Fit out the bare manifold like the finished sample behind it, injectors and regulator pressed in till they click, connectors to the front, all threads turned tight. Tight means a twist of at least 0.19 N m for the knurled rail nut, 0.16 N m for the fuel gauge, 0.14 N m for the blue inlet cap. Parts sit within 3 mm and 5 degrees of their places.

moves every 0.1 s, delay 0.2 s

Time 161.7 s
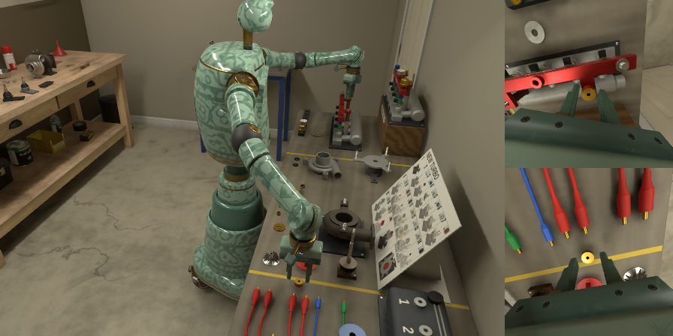C531 R534709446500600500403500522041e496626502 L627675725500600500544500590034e559633750

L500499500500448500500
L500499500500448500500
L499499500500448500500
L499499500500448499500
L500500500500448500500
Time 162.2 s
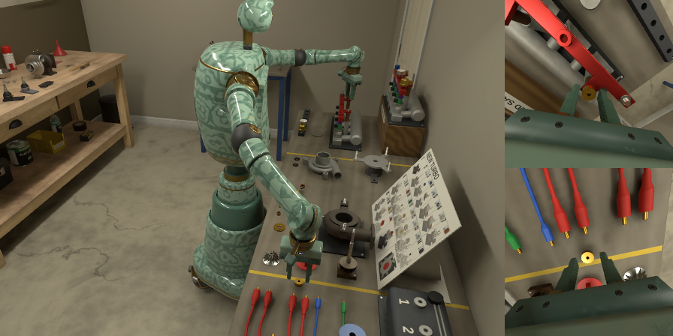C531 R534709446500600500403500522041e496626502 L626675725500600500450500586034e559629752

L500500500500448500500
L500499500500448500500
L499499500500448500500
L499499500500448500500
L499500500500449500500
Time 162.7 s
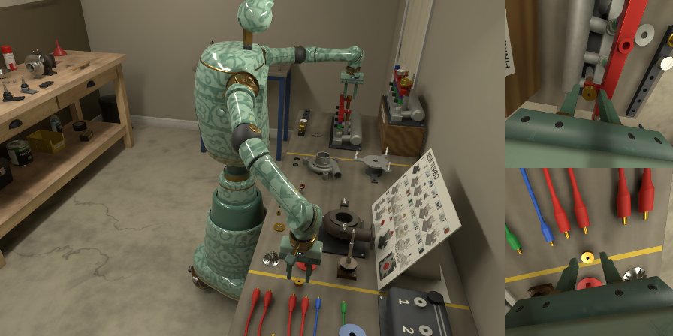C531 R534709446500600500403500522041e496626502 L627675725500600500400500505034e559625752

L500500500500449500500
L500500500500448500500
L500499500500448500500
L499499500500448500500
L499499500500448500500e499490501
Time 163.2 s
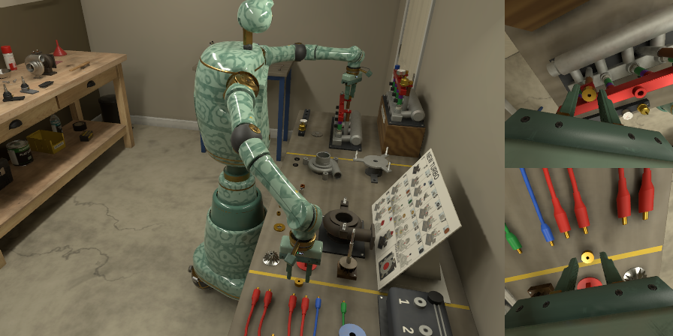C531 R534709446500600500403500522041e496626502 L627675725500600500440500420034e559622753

L499500500500448500500
L500499501500448500500
L500499500500448500500
L500500500500448500500
L499500500500448500500
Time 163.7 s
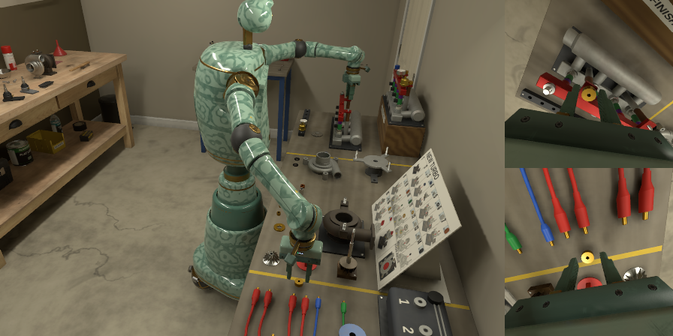C531 R534709446500600500403500522041e496626502 L626675725500600500533500406034e559618753

L499499500500448499500
L499499500500448499500
L500499500500460500500
L500500500500481500500
L500500500500495500500
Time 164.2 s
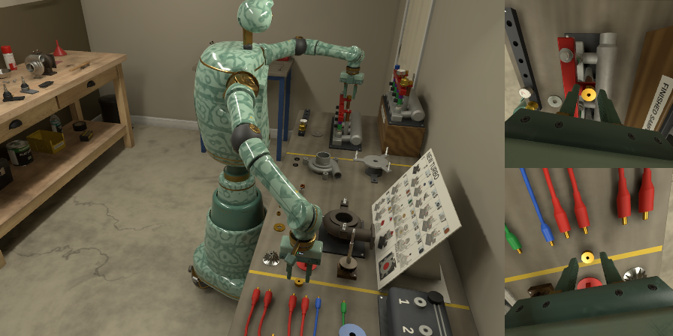C531 R534709446500600500403500522041e496626502 L626675725500600500596500473034e559615753

hold
L499499500500501500466
hold
hold
hold
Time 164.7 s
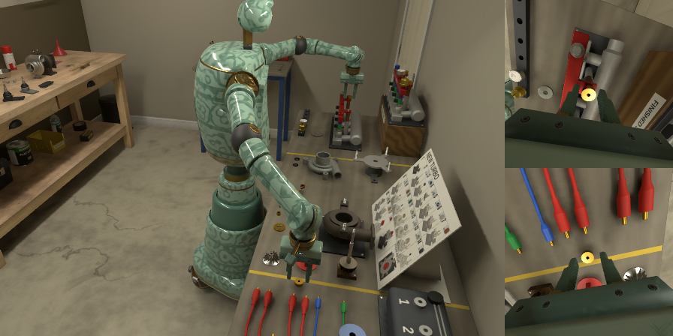C531 R534709446500600500403500522041e496626502 L626675725500600500598500482023e559615753

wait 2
L500499500500523500500
L500499500500546500500
L500499500500555500500
L500499500500555500500e500504500
L500499500500555500500
